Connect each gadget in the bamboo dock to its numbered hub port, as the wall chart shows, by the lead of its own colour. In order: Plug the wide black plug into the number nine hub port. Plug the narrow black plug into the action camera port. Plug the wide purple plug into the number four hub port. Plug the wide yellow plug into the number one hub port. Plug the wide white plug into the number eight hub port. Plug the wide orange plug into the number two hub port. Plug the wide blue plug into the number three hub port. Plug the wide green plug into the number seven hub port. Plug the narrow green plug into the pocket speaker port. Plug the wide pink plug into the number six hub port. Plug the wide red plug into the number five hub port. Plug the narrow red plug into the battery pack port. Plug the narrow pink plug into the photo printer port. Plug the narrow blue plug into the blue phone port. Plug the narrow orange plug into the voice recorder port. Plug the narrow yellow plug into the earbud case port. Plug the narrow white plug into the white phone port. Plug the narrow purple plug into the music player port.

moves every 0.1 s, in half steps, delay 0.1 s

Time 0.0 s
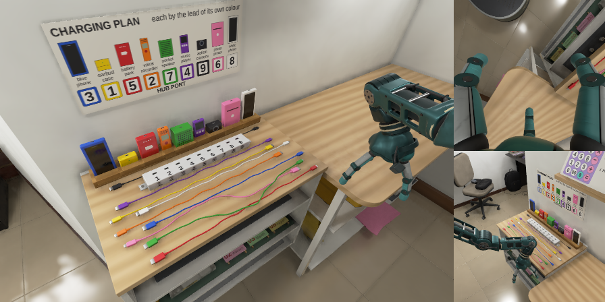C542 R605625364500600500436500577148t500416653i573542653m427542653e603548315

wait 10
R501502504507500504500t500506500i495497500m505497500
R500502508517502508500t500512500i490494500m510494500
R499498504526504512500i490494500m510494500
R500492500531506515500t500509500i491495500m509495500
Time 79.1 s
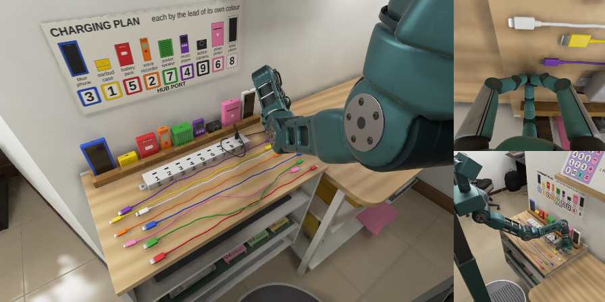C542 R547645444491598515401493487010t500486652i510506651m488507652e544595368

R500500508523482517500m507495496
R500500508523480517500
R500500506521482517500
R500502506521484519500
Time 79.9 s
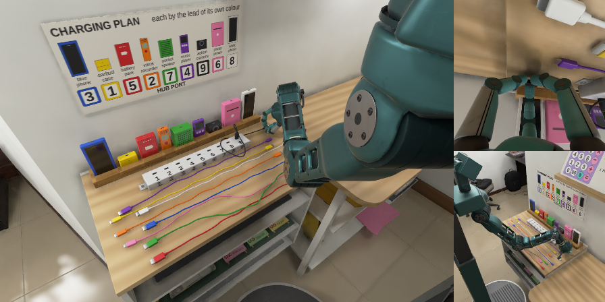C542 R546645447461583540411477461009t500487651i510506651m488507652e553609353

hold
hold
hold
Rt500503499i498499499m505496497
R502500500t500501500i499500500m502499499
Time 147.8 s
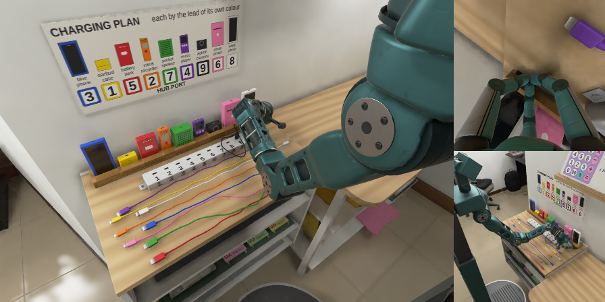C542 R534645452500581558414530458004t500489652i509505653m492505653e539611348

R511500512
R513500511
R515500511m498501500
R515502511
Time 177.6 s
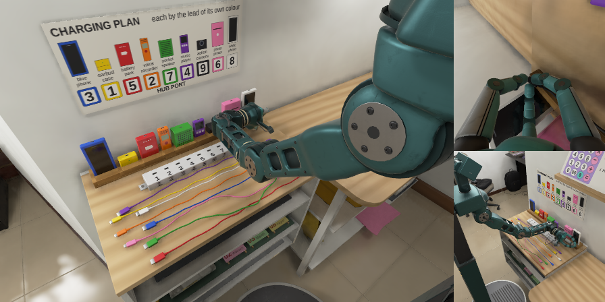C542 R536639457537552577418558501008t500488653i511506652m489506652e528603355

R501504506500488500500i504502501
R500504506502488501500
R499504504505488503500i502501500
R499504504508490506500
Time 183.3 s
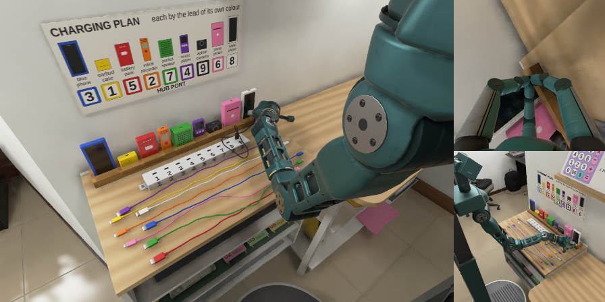C542 R536638457485560578438556445005t500492650i510506651m490506651e547617338

R503502503488488486500
R501502504485488489500
R501502504484488494500
R501504504482486494500
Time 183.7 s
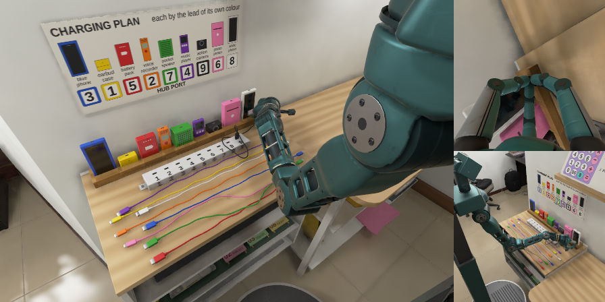C542 R536638457484569571449556434005t500492650i510506651m490506651e547616340

R501504504482486494500
R499504504482486494500
R499506502484486496500
R498506500489490499500
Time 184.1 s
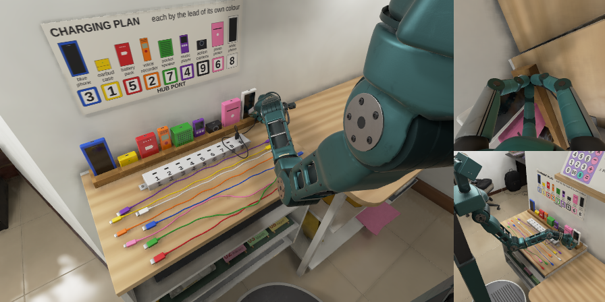C542 R536638458480579558460548422005t500492650i510506651m490506651e548613347

hold
hold
R498506500500502498500
R498506500498502499500
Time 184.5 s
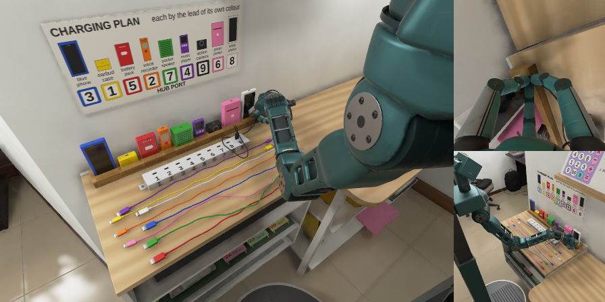C542 R536638458478580555463545419005t500492650i510506651m490506651e549612347

R499508502484502504500t500499501i497499499m502499499
R498510507473504507500t500496501i501500500m499500500
R496510507469504506500t500494502i502501501m497502501
R495512505470504505500t500494502i503502501
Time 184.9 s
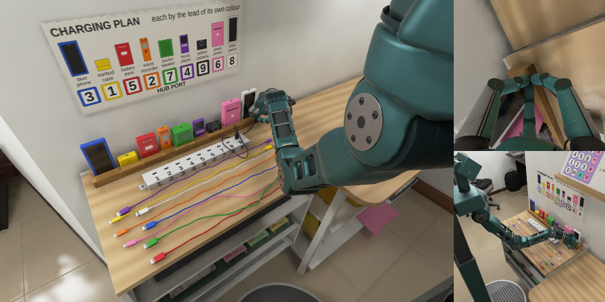C542 R536639458477585548460537416006t500491651i510506651m490506651e548610352

R495512503485500500500t500494502m497502502
R494512500504496491500i503502501
R495510497513494486500m498501502
R497508497513496486500
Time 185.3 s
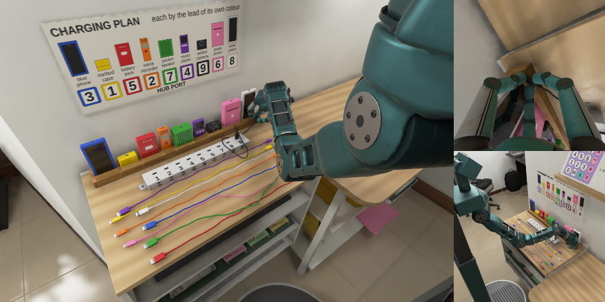C542 R535640459479589540462531413016t500483653i514508652m487508652e547607355

R497510497515506492500
R497510497516514498500t500501500i499500501
R497510497515518500500
R498510499515518502500t500502499i498499500
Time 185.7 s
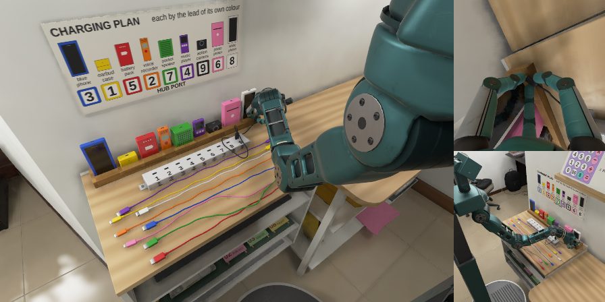C542 R535639458484585550460541418016t500483653i515509653m487507652e546610351

R498510500515518502500
R498510500515518502500i498499499
R498508500508512500500t500501500i497499499
Rm497501502
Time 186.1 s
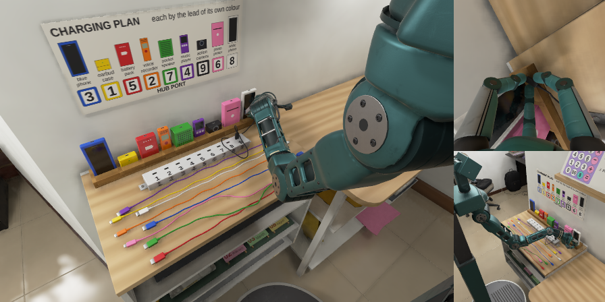C542 R535640458489579561449549429015t500485652i515508654m488507652e545612347

Ri497498498
hold
R499508502502502500500
R498508500507506494500
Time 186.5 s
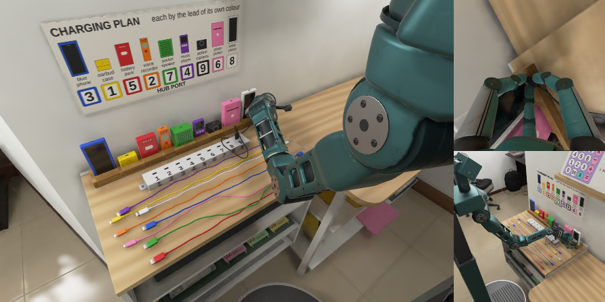C542 R535640458491578562448549430014t500485653i514508653m487507652e544613346

R496508499512510489500
R496508499515510488500
R496508499515510488500
R494508501515512486500
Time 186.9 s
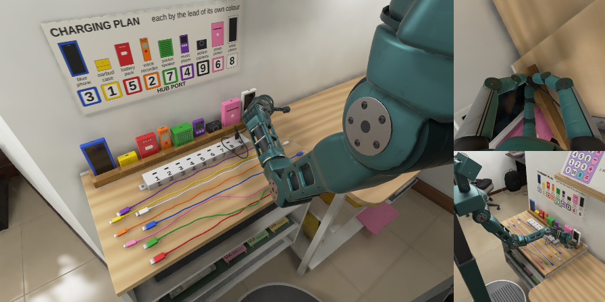C542 R534639458500572570448559439014t500485652i513508652m487508653e542614344

R494508501515512486500
R496508501510506491500
hold
Rm497502501
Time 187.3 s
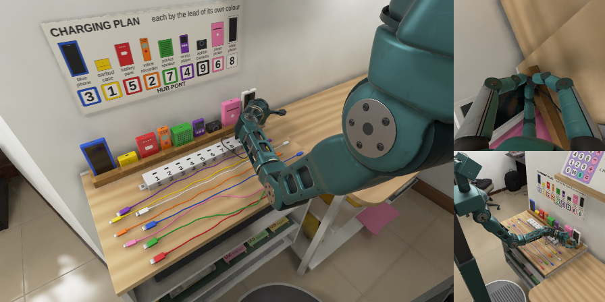C542 R534639458509565575449568448013t500485652i513508652m487507653e540614343

Ri497499499
R499506502500502500500t500502500i499499499m499501500
R498508500508506498500t500503498i496498498m504498498
R498508499515508494500t500506497i492496496m508495496
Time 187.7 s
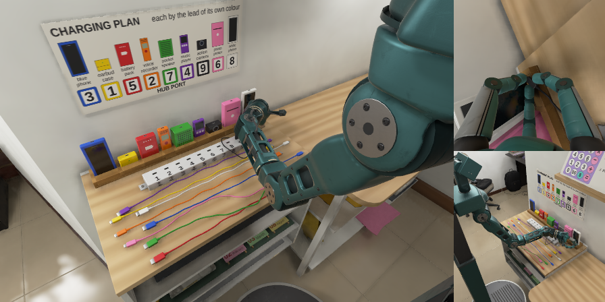C542 R534639458510565575448568448013t500486652i513508652m487508652e540614343

R497510497519510493500i492495496m509495496
R495510497519510495500
R498508499516512498500
R498508499513512501500
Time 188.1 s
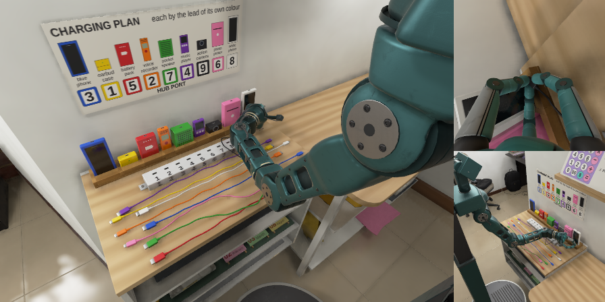C542 R534640458517554582447576461008t500491650i512507652m488507651e538614343

R498508500511514503500
R498508500509512504500
R498506500504508501500
hold
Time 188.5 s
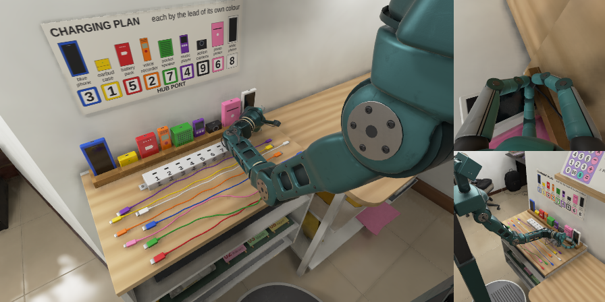C542 R534640457525547585443578474007t500491649i512507652m488507651e535612345

R499506502500500500500
hold
hold
Rt500503499i490494495m510494495
Rt500510494i480489487m520488487
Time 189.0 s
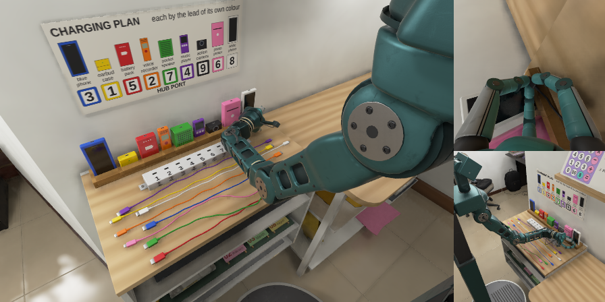C542 R534640457526547585442578475007t500492649i512507652m489507651e535611346

Rt500518488i470483477m530483477
Rt500516489i469482475m531482475
Rt500512492i469482474m531482474
Rt500510494m532482474
hold
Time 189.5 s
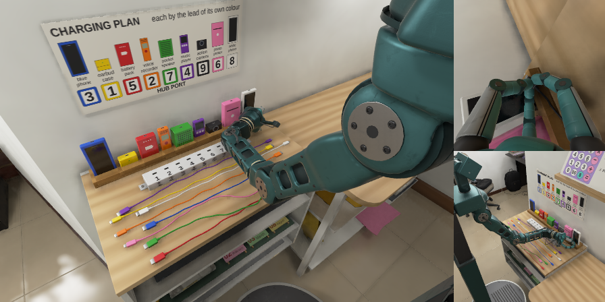C542 R534640457526547585442578475001t500499645i511506651m489506651e535611346

R498504500i469483474
R500500498i469483474m532482473
R501498498t500509495i468483474m532483473
R501494496t500508495i468483474m533483473
R501490496i468483474m533483473
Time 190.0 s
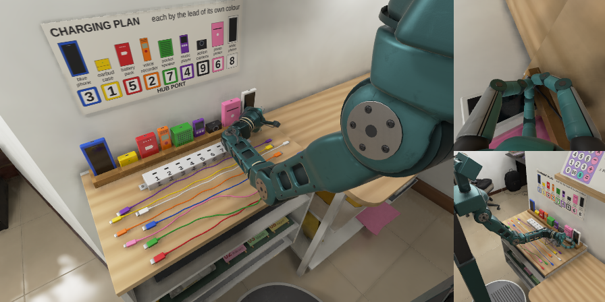C542 R534640457526547584442578474001t500499646i511506651m489506651e535612344

R501488496i468484474m533483473
Ri468484473m533483472
Ri467484473m533483472
Rt500507495i467484473m534483472
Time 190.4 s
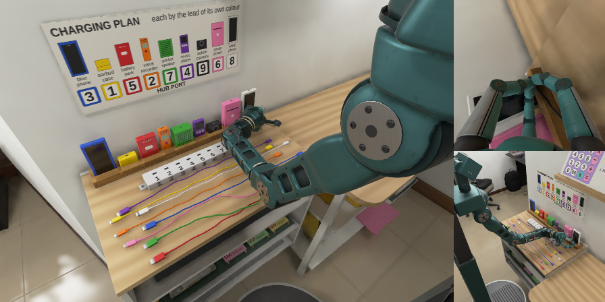C542 R535638456526547585442578474001t500499646i511506651m489506651e536613344

Ri467484473m534484472
Rt500507496i467485473m534484473
Ri467485473m534484473
Ri467485473m534484472
Ri466485473m534484472
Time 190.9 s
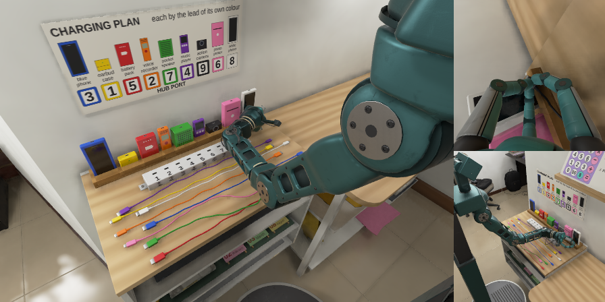C542 R535638456526547585442578475001t500499646i511506651m489506651e536613344

R500498498t500506496i466485473m534484472
R498492490i466486472m534485471
R495486479i466486472m534485471
R481484466i466486472m535485471
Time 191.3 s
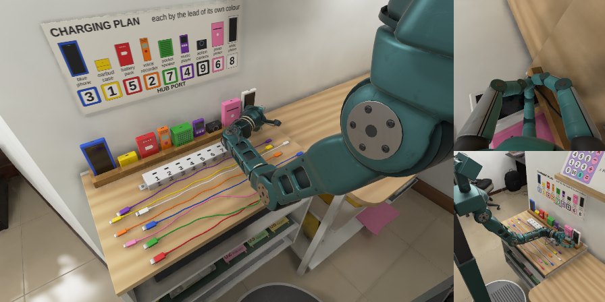C542 R534637455526547585442578475001t500499646i511506651m489506651e536613343

R468482457t500505497i466486472m534485472
R461486454i466486472m534485472
R462490458i465486472m534485472
R470492471i465486471m535485471
